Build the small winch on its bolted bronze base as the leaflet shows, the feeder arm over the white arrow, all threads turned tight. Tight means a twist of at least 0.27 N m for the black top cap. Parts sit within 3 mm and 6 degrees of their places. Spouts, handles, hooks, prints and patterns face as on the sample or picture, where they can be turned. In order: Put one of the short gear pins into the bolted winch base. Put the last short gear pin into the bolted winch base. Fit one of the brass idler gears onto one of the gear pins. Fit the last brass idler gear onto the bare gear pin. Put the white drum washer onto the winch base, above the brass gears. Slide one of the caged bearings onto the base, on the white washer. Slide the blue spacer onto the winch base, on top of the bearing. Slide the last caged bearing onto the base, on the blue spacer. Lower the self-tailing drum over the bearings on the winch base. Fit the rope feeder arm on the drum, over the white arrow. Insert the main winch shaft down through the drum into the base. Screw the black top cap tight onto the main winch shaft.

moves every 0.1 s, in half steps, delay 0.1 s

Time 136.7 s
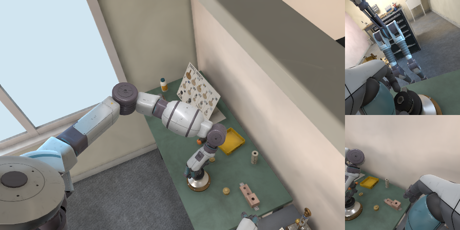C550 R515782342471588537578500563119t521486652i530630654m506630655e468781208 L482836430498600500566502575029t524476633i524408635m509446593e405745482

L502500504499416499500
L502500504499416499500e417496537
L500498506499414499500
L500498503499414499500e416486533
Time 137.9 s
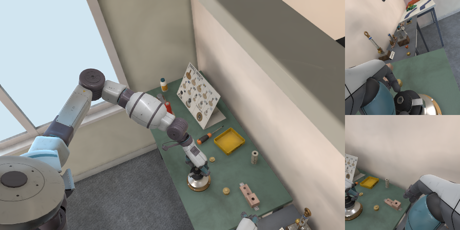C550 R515782342471588537578499563119t521486652i530630654m506630655e468781209 L483835432499600498420501560029t524476633i524408635m509446593e371732496

L497502500501454499500e463546504
L497500503501450499500e463558501
L497500503501448499500
L499502501503450500500
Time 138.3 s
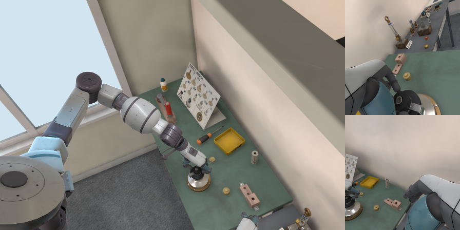C550 R515782342471588537578500563119t521486652i530630654m506630655e468781209 L482836432499600498404500529029t524476633i524408635m509446593e365742496

L500502500503454500500
L500502500501470499500
hold
hold
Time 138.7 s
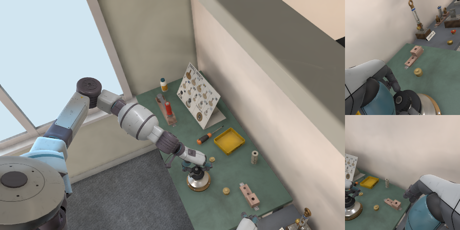C550 R515782342471588537578500563119t521486652i530630654m506630655e468781209 L482835432500600498400500502029t524476633i524408635m509446593e364746496

hold
hold
hold
Lt500497500i500503500
Lt500495500i501505500
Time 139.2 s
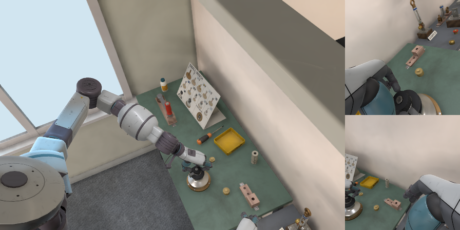C550 R515782342471588537578500563119t521486652i530630654m506630655e468781209 L482836432500600499400500502028t524476633i525408635m509446593e364746496

Lt500496500
Lt500496500i501505500
Lt500501500i500505500
Lt500502500i500505500
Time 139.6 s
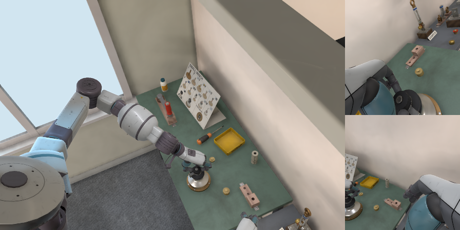C550 R515782342471588537578500563119t521486652i530630654m506630655e468781209 L482836432500600499400500502021t524472633i525414635m509446593e364746496

Lt500499499i500502499
Lt501492498i501506497m500500497
Lt501487496i502510495m500501496
Lt501487496i502512495
